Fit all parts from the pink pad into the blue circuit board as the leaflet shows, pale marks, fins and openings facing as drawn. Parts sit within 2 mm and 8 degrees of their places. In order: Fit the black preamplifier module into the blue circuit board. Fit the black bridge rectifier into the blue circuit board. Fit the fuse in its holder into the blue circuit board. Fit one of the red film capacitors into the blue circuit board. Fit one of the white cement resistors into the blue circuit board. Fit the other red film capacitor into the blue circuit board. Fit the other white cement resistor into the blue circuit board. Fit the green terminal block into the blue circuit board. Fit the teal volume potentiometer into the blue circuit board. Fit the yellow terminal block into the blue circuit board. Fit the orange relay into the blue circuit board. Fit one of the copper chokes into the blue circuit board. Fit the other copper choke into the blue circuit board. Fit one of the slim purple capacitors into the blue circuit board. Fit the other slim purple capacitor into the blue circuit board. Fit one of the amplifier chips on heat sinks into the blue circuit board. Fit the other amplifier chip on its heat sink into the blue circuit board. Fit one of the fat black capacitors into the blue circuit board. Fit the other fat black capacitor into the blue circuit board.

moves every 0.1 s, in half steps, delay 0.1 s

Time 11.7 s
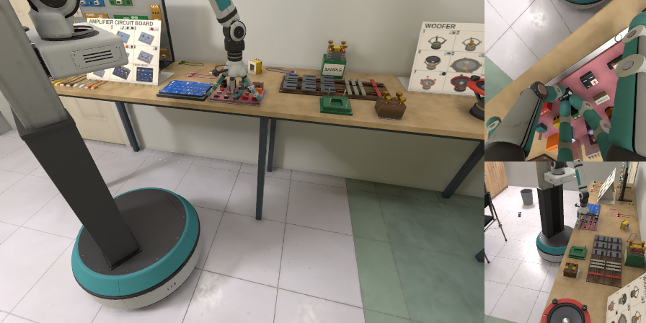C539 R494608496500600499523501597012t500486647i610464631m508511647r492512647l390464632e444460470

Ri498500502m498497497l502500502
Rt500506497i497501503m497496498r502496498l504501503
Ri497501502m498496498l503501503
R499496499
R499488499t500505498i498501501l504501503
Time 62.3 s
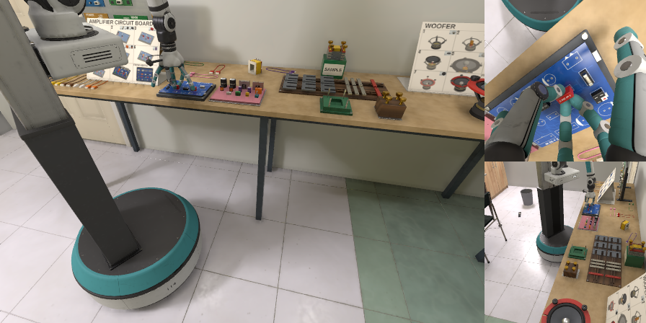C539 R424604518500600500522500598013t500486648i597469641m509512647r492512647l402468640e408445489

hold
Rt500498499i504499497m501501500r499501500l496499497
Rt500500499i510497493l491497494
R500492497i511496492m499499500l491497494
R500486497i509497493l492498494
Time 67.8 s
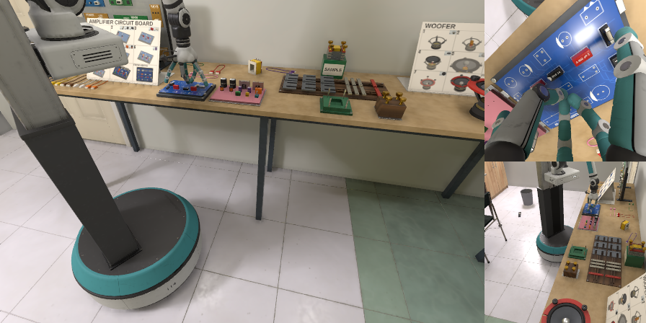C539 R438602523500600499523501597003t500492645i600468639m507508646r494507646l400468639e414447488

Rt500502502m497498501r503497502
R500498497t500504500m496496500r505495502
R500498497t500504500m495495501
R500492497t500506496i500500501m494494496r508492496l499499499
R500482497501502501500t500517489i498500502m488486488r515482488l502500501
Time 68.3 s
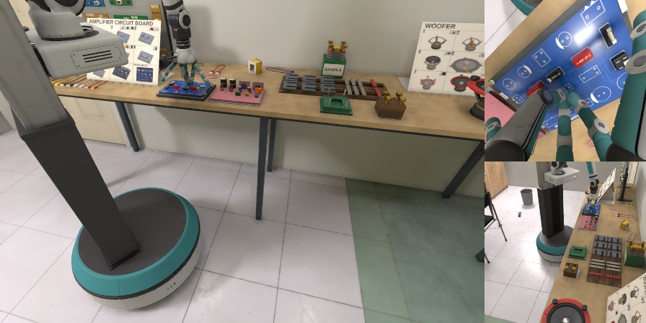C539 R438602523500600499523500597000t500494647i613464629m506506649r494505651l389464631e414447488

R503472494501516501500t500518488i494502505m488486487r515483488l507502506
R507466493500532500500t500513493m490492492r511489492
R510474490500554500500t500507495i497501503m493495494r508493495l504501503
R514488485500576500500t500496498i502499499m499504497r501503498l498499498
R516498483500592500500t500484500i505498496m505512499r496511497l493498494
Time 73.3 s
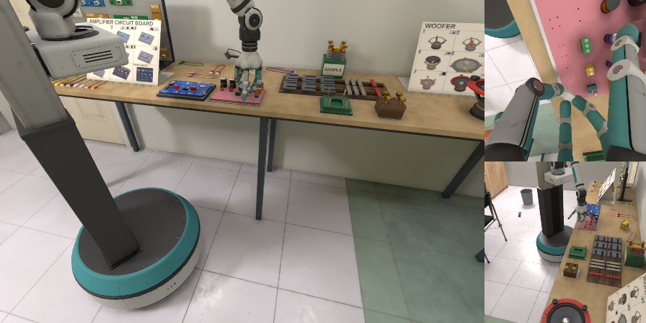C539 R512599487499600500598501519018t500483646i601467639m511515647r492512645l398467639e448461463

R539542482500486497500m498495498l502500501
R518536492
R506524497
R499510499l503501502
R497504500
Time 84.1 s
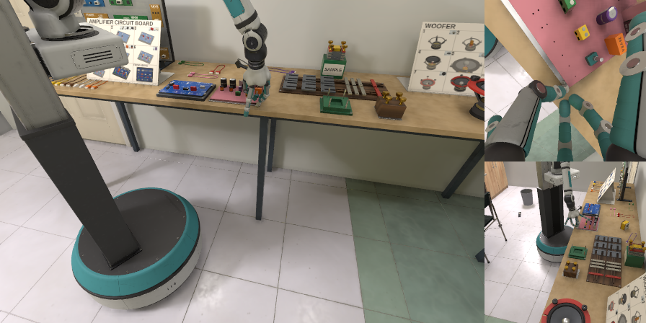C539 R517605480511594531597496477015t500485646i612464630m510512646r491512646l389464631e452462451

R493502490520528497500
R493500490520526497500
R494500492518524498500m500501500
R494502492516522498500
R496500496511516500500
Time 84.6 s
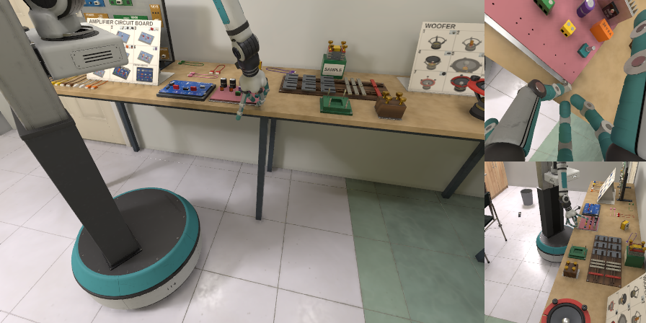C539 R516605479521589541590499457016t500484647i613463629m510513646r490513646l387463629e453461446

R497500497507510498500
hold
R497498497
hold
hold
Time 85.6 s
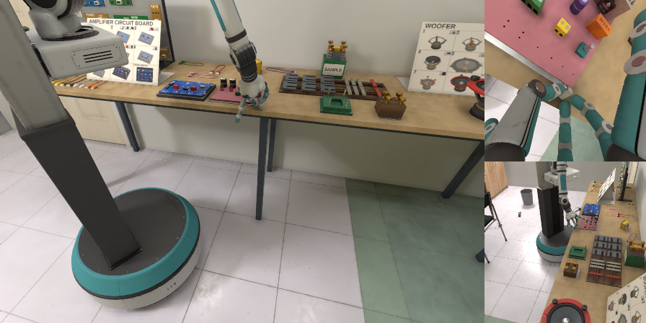C539 R517609480523587543588500453016t500484647i613463629m510513646r490513646l387463629e455465447

R499504501t500505500
Rt500501500m497496500r502498500
R499500501t500503498i499500501m499498499r501498499
Rt500505496i496501504m498497497r502496497l503501503
Ri494502505m499497497l505502505
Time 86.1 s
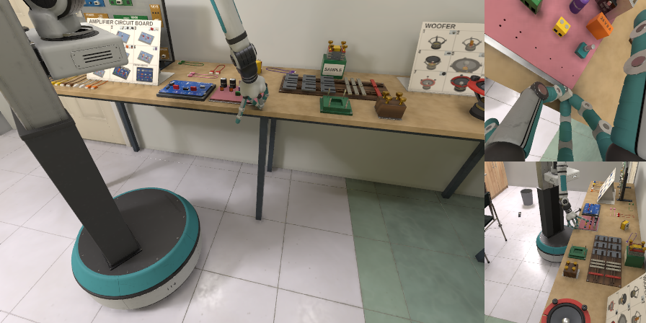C539 R517610481523587543588500453011t500487647i612464630m508511647r492512647l388464630e455465447

Rt500505498i494502505l506502505
R499496499499502501500t500504498i494502505l505502504
R500492500496506504500i494502505r501496498l504501503
R499484501492512509500i494502505l505501504
R499480504486514512500m499497499l506502504
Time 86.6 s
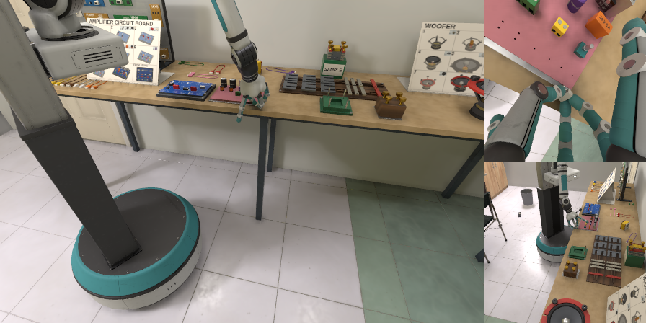C539 R517608481521590538585502447011t500487646i602467638m508511646r492511646l396466637e454464448

R500482506485516513500
R502488507485518513500l501500501
R500492506483518515500i501500499l503501501
R500494508483518515500
R502496510483518515500i500500499l501500500
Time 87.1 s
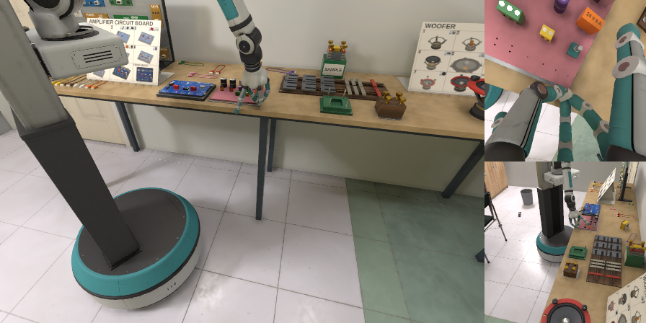C539 R517606482514596523577504436011t500487646i601467639m508511646r492511646l402468640e452462454

R502498510482520516500i498500501l501500500
R503500508479522516500i497501502
R502500510478524518500
R502498510478524518500
R503498508481522515500
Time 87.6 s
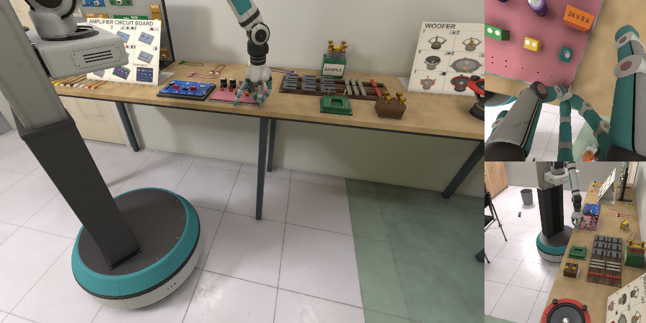C539 R518607485501600503562501421011t500487646i598468640m508511646r492511646l403468640e453467461

R503498508483520515500
R502498507488514510500
R500500503492508506500
R499498501497504503500i499500500m500496499r500496499
hold
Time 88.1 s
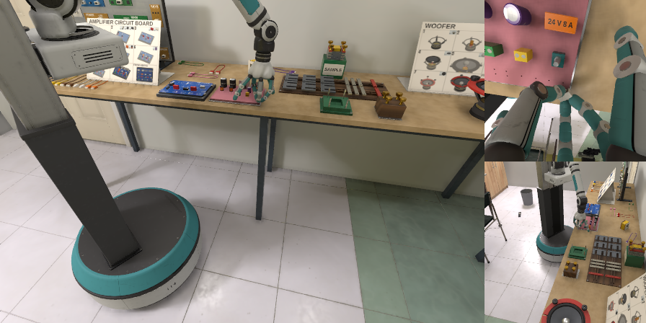C539 R518606486493599493552498415011t500487646i597468641m508511646r492511646l403468640e455473465

hold
R499504499
R499508499
R497506500
Rt500504499m500497499r501497499
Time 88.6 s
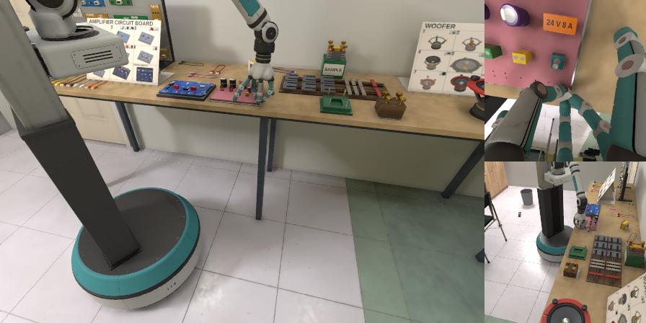C539 R518608486493599493552498415011t500487646i597468641m508511647r492511647l403468640e455474465

R499498499t500501500m500499500r500499500
Rt500499500m500501500r500501500
R499500499r499500500
Rm501501500r499501500
Rt500498500
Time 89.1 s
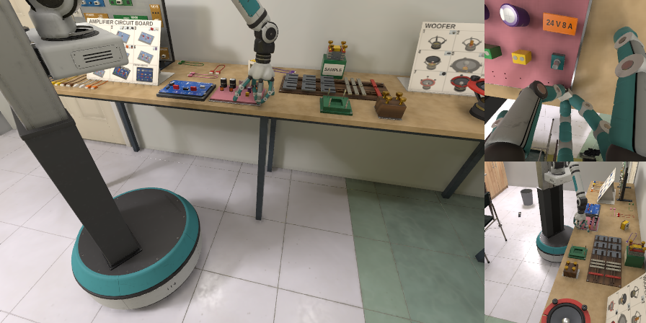C539 R518608486493600493552498415013t500486647i597468641m508512647r491512647l403468640e455474465

Rt500497500m502501500r498502500
Rr498501499
Rt500497500
hold
Rt500498501
R499492499
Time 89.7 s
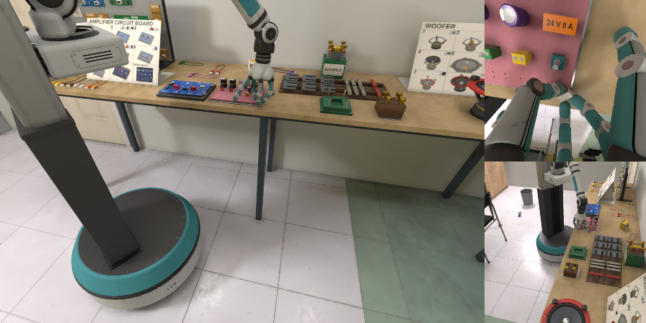C539 R518608486493599493552498415018t500483646i597468641m510513647r489513646l403468640e455474465

R499486499501500499500
R497480497507500493500i505498497r500500501l495498497
R497476497514500485500t500499500i510497494m501502500r499502501l490497493
R497472497511498488500t500497500i512496491m503504500r498504501l488496492
R499474499504492496500i510497492r498503500l490497492
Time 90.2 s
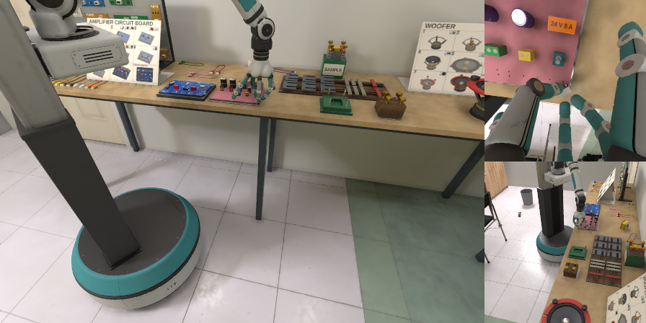C539 R518603486500600500553500415022t500481647i606465635m511515647r489515647l395466635e452466462

R501478499500474500500l494498495
R500484497500452500500i506498494l496499497
R500490494500428500500i506498494
R500496492500408500500i504499496
R501498493500400500500
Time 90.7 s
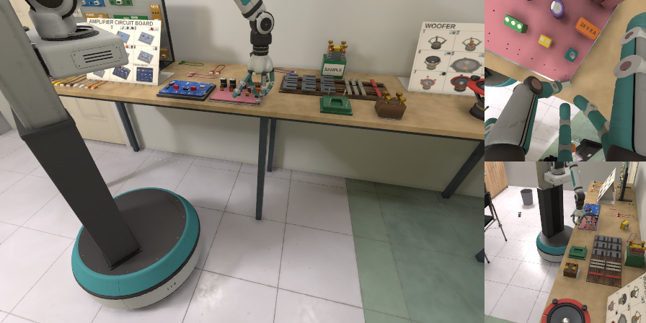C539 R519600485500600500588500453027t500479647i609464633m513517647r487517647l387463629e451464462

R500500494500402500500i504499496
R501504496500418500500i504499496
R501510496500440500500i504499496
R500516497500464500500
R499518499500484500500
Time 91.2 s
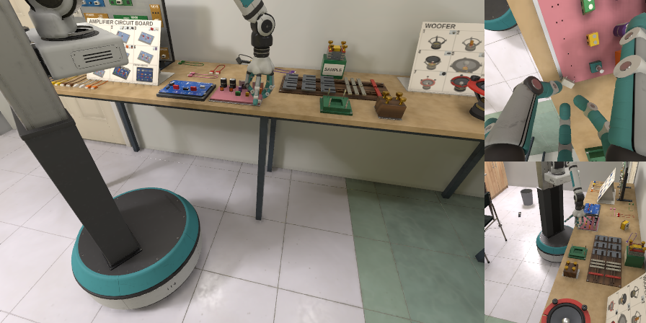C539 R519603484500600500598500518027t500479647i609465633m513517647r487517647l387463629e452466461

R497510500
R499502499
hold
hold
hold
R499506499510498507500
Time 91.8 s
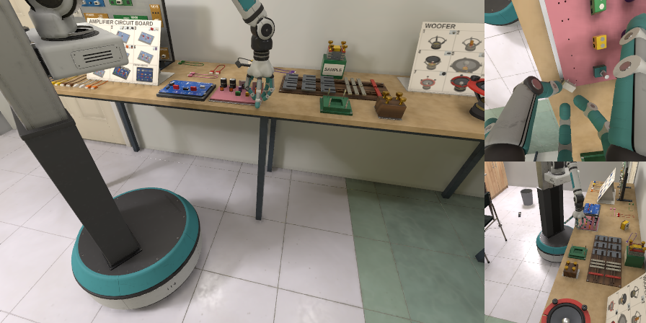C539 R519604484500600500598500519027t500479647i609465633m513517647r487517647l387463629e453467461

R500516497519496512500
R501522496520496511500
R500520497514498508500t500503500m498498500r502498500
R499514499507500504500t500506500m497495500r504496500
R499506499t500504498i503499497m498497498r502497498
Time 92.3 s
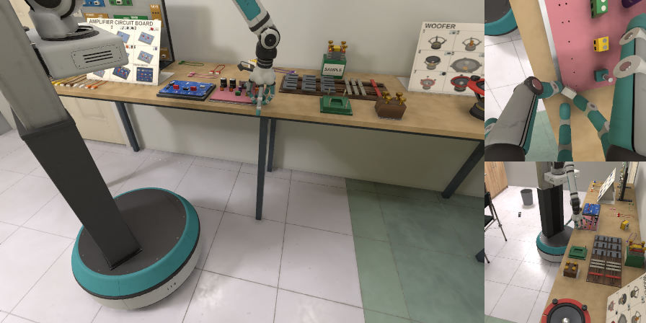C539 R519609484492599513598506521023t500481647i609465633m512516647r489516647l388463630e457472458

Rt500501499i504498496m499499499r501499499
Rt500502499m498498499r501499500
Rt500506498i503499497m497495498r502497499l501500501
Ri499500501l504501504
Ri497501502l506502505
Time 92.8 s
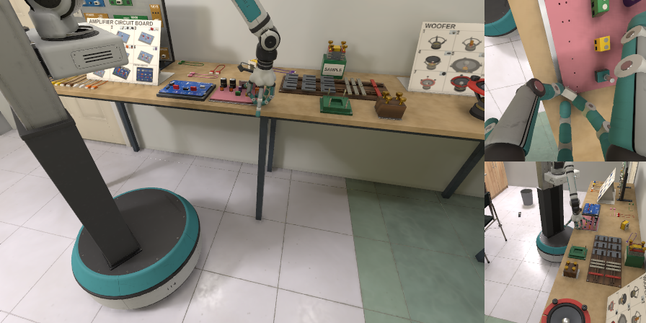C539 R519609484492599513598505521017t500484646i608465633m511516647r492512645l389464631e457473458

Ri497501503l506502505
Rm497494497l505502504
R499496499500494500500i495502503l506502504
R500494497500490500500i497501503l506502504
R508494486i497501502m498494498l505502504
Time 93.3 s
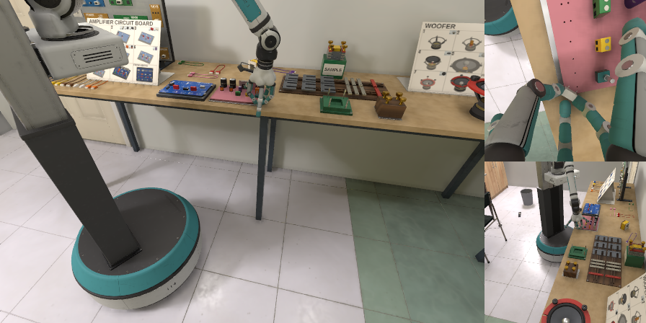C539 R519609484491599513597505525017t500484646i603466637m510516647r492511645l399467638e457473457

R513496474i496502503l505502503
R509504479i497501502
R503508491
R497506503i498500501m497493497
R496500504
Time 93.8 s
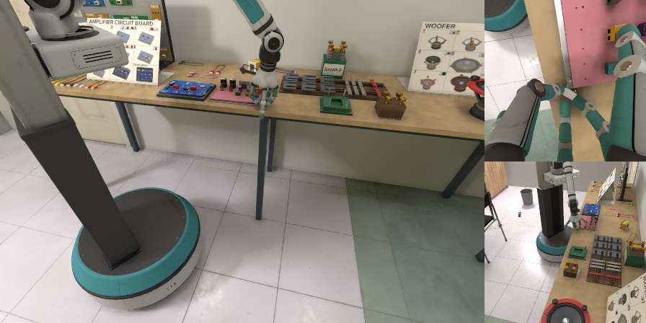C539 R521610481491599513597506525017t500484646i600467639m511516648r492511645l403469641e458474456

R496498504
Ri498501501
hold
hold
hold
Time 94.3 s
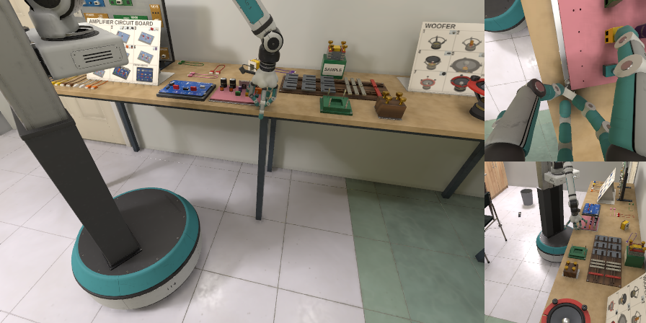C539 R521610481491599513597506525017t500484646i598468640m511516648r492511645l403469641e458474456

R497498500
hold
R497496503
hold
R496496502
R496494502
hold
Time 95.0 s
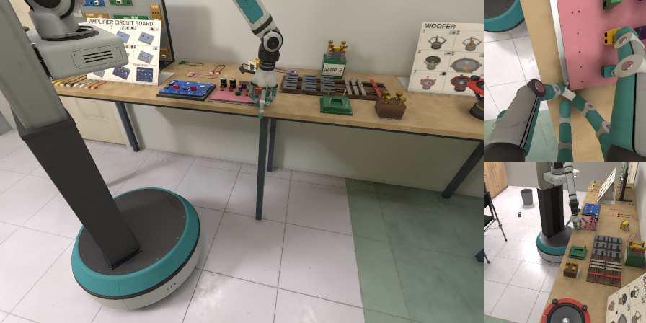C539 R521609482491599513597505525017t500484646i598468641m510516647r492511645l403469641e458473456

R497496503
R497496503t500503499m499492497
R494496503
R494498503
R494498503
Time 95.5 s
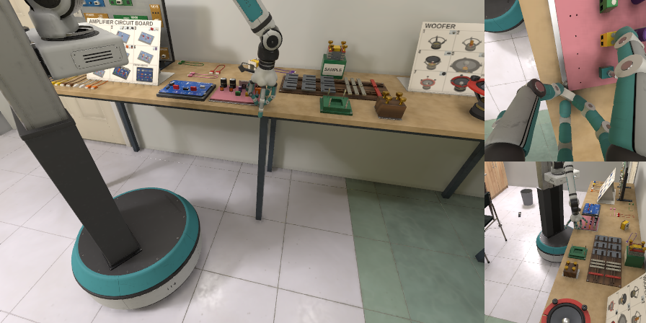C539 R520609483491599513597505525017t500483647i598468641m511515647r492511645l403469641e457473457

R497498503
R497498503
R496498502
R494496503
R495496506
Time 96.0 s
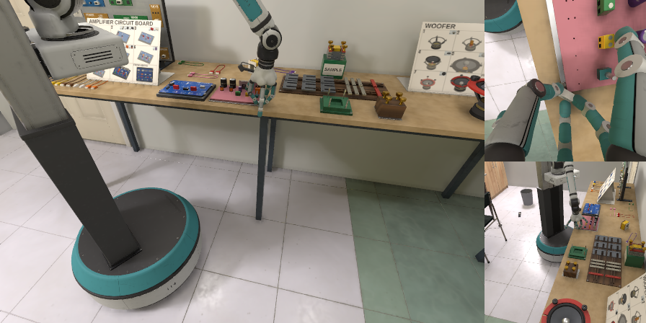C539 R520608483491599513597505525017t500483647i598468641m511515647r492511645l403469641e457472457

R493498507
R495500506
R496502502
hold
hold
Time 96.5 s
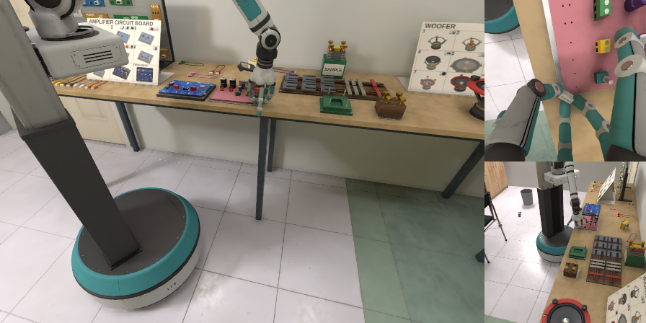C539 R519608484491599513597505525017t500483647i598468641m511515647r492511645l403469641e457472458

hold
hold
R497500500m498495498
Rt500501499m499498499
Rt500499500m500501500
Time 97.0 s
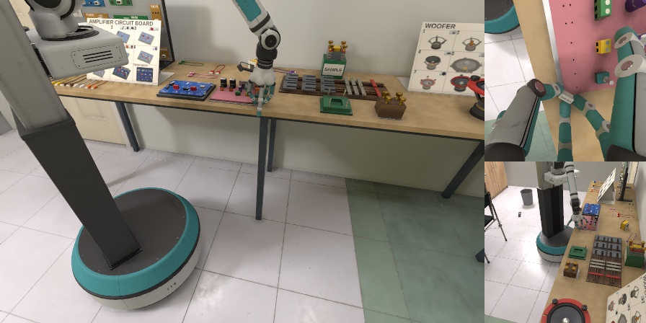C539 R519609484491599513597505525018t500482647i598468641m511515648r492511645l403469641e457472458

Rr499501500
Rt500499500m501501500
Rt500499500r499502500
Rt500497500m503502500r498503501
Rm502502500r498502500
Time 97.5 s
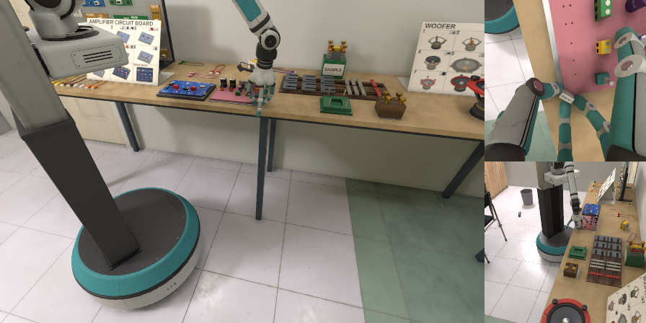C539 R519609484491599513597506525023t500479647i598468641m513517648r490513645l403469641e457473458

Ri506498496r498503501l494498496
Rt500499499i510497493m500500499r498503501l490497494
Rt500500499i511496492l490497493
R500492500i509497493m499499499r499502501l491497493
R500486500i506498495l495498495
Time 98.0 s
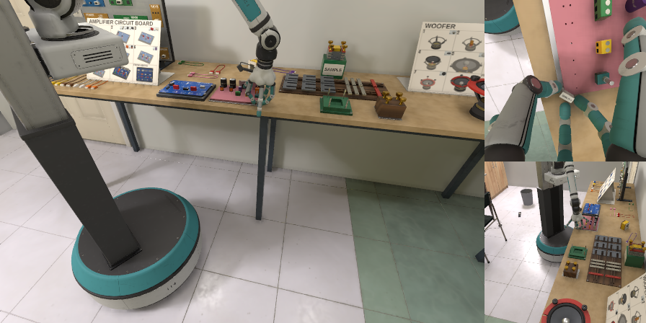C539 R519608484491599513597506525026t500478647i608465633m513517647r488516646l393466635e457472458

R497476500494500495500i504499496l493497493
R497470500487500490500
R497474503484500488500l493498494
R499484501483500489500l496499496
R497492500490500493500l496499497
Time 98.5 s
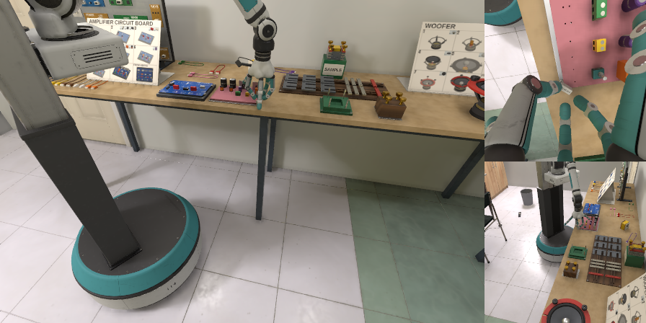C539 R519603485499600501597500525026t500478646i612464629m513517647r488516646l388464630e453467461

R499496499496500496500l499500499
hold
hold
R499492499501504501500
R499486499501512501500l498499498
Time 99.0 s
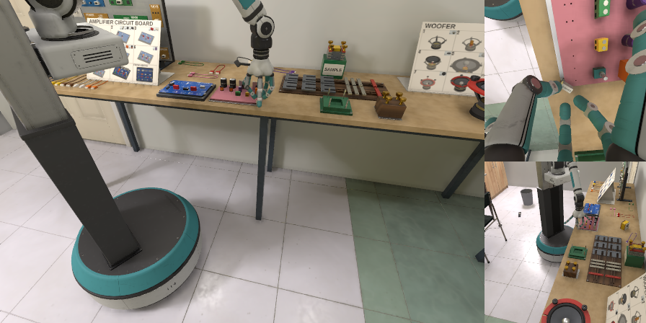C539 R519602484500600501597500523026t500478646i612464629m513517647r488516646l389464631e452466461

R499486499500530500500
R497494500500552500500t500501500i501500500m499499500r501499500l498499498
R497498500500576500500t500505500m497496500r503497500
R497498500500592500500r503496500
R497498500500598500500t500505500m497496500
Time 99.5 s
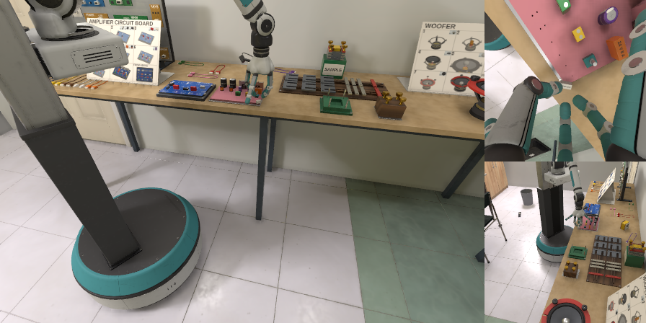C539 R519601485500600500595500470020t500482647i614463629m511515647r490514647l387463629e451465461

R497498500500598500500t500507497i498500501m496494497r504495497l501500501
R499500501500582500500t500501500i499500500m499499500r500499500l501500500
R499504501500562500500
R499508499500538500500l499500499
R499512499500518500500l496499496
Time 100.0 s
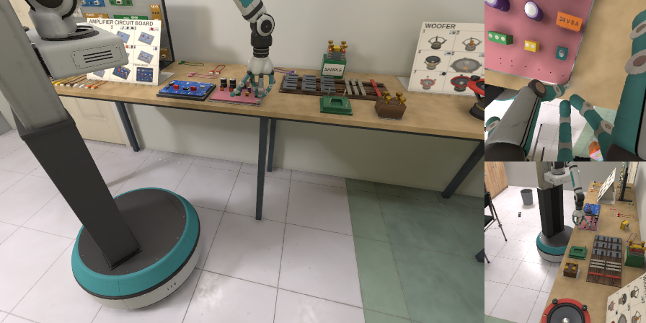C539 R519602485500600500555500417015t500484646i612464629m509512647r491512646l390464632e452466462

R499508499l496499496
R499502499i500500501l496499496
hold
R499498499i500500501
hold
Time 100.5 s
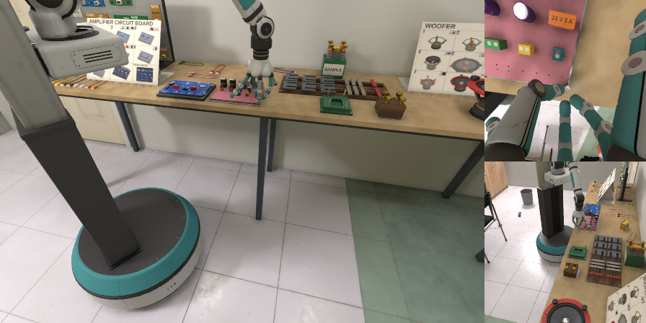C539 R519603485500600500554500416015t500484646i613463629m509512647r491512646l389464631e452466462

hold
R499508499i501500499
R496516499
R496518499500502500500i502499498
R499516499t500501500m499499500r501499500l498499498
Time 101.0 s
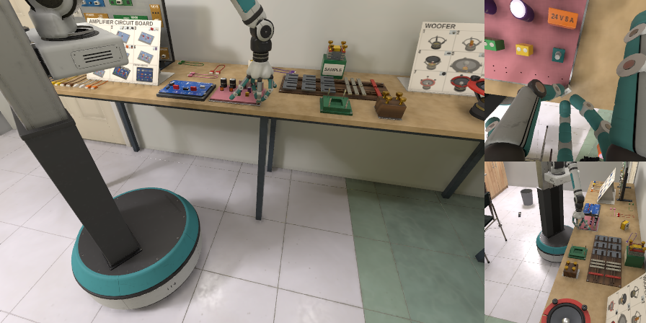C539 R518607485500600500554500416015t500484646i612464630m509512647r491512646l389464631e453468462

R499510499t500505500m497496500r503497500
Ri501500499
R499500499t500503500m499498500r502498500
Rt500502498i499500501m498498498r501498498l500500499
Rt500503497i496501504m498497497r502497497l503501502
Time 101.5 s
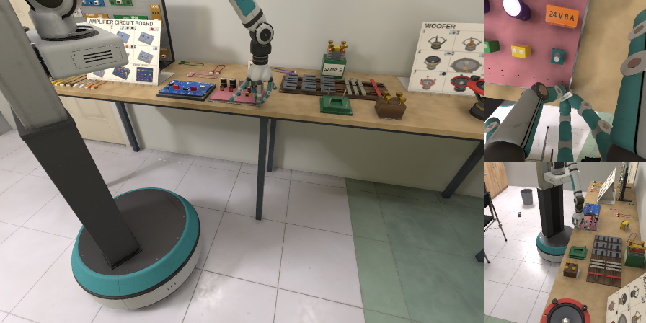C539 R518608485500600500554500416010t500487647i613463629m507511647r493511647l389464631e454469462

Rt500506497i494502505m497495497r503496497l504502504
R499496499i494502506m497496498r503496498l503501503
R499490499t500505498i495502504
R499484499i494502505l501500501
R500476500
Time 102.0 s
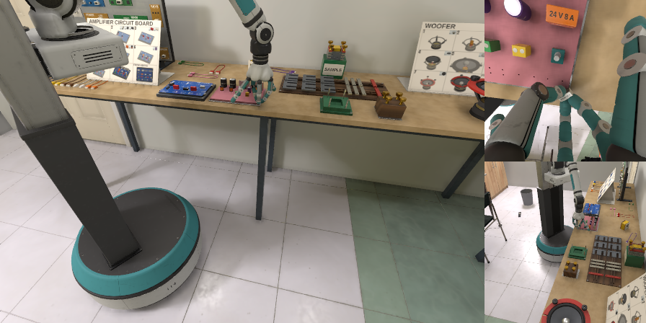C539 R518606485500600500554500416009t500488647i604466637m507510647r493510646l394466636e453468462

R496470502500498500500
R485460505500490500500i499500500
R469454512500476500500i501500499
R444464527500452500500
R416482539500432500500i498501501r502496498
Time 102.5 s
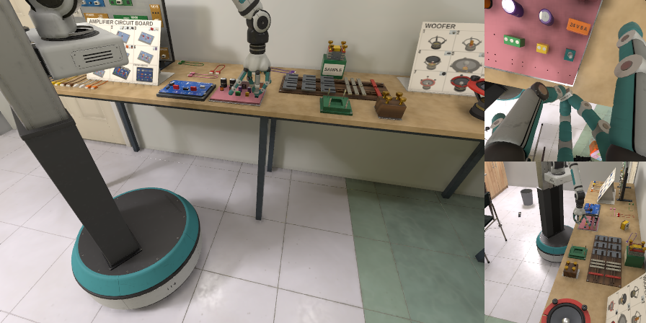C539 R510597489500600500574500432009t500488647i603467638m507510647r493510646l396466637e447459463

R395494550500414500500
R384498556500404500500
R378498556499398501500i497501502
R378498556500398503500
R378498556501398501500
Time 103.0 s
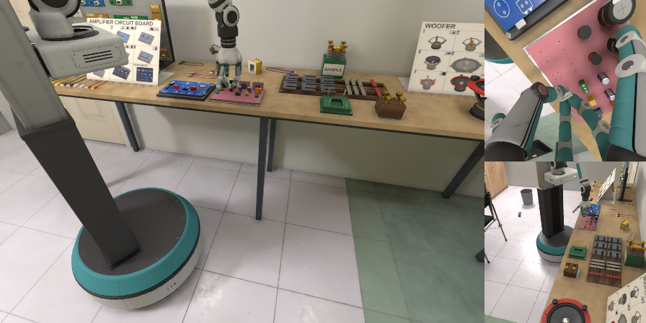C539 R478596504500600500599500517009t500488647i598468640m507510647r493510646l396466637e433449472

R380500557501398501500
R380498557501398501500
R381498556501400501500
R388498551500406500500
R402502545500418500500
